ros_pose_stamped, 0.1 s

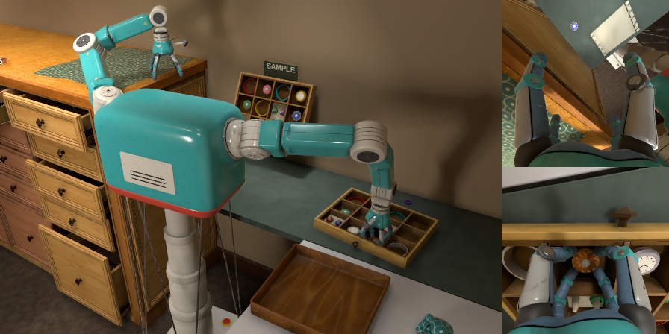R 263 -618 20, -1 1 -100, 86 52 -1, 38, tips 0 -26 123, 25 0 123, 0 26 123, -25 0 123. L 386 289 461, 0 0 -100, 0 -100 0, 126, tips 0 73 123, 73 0 123, 0 -73 123, -73 0 123. Base. Camera -1008 -799 1021, 77 40 -50, 45 -89 -2
right_pose: {position: {x: 0.2635, y: -0.6177, z: 0.0201}, orientation: {x: -0.492, y: -0.871, z: -0.001, w: 0.007}}
right_gripper: {position: 0.0385}
right_thumb: {thumb_x: 0.0000, thumb_y: -0.0255, thumb_z: 0.1228}
right_index: {index_x: 0.0251, index_y: 0.0000, index_z: 0.1228}
right_middle: {middle_x: 0.0000, middle_y: 0.0263, middle_z: 0.1226}
right_ring: {ring_x: -0.0250, ring_y: 0.0000, ring_z: 0.1225}
left_pose: {position: {x: 0.3859, y: 0.2887, z: 0.4613}, orientation: {x: 1.000, y: 0.000, z: -0.001, w: 0.000}}
left_gripper: {position: 0.1261}
left_thumb: {thumb_x: 0.0000, thumb_y: 0.0727, thumb_z: 0.1231}
left_index: {index_x: 0.0728, index_y: 0.0000, index_z: 0.1231}
left_middle: {middle_x: 0.0000, middle_y: -0.0728, middle_z: 0.1231}
left_ring: {ring_x: -0.0728, ring_y: 0.0000, ring_z: 0.1231}
base: {forward: 0.0000, left: 0.0000, turn_left: 0.000}

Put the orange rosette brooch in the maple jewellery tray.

right_pose: {position: {x: 0.2625, y: -0.6176, z: 0.0200}, orientation: {x: -0.491, y: -0.871, z: -0.001, w: 0.007}}
right_gripper: {position: 0.0391}
right_thumb: {thumb_x: 0.0000, thumb_y: -0.0254, thumb_z: 0.1227}
right_index: {index_x: 0.0291, index_y: 0.0000, index_z: 0.1228}
right_middle: {middle_x: 0.0000, middle_y: 0.0270, middle_z: 0.1226}
right_ring: {ring_x: -0.0258, ring_y: 0.0000, ring_z: 0.1225}
left_pose: {position: {x: 0.3856, y: 0.2888, z: 0.4613}, orientation: {x: 1.000, y: 0.000, z: 0.000, w: 0.000}}
base: {forward: 0.0001, left: 0.0000, turn_left: -0.001}
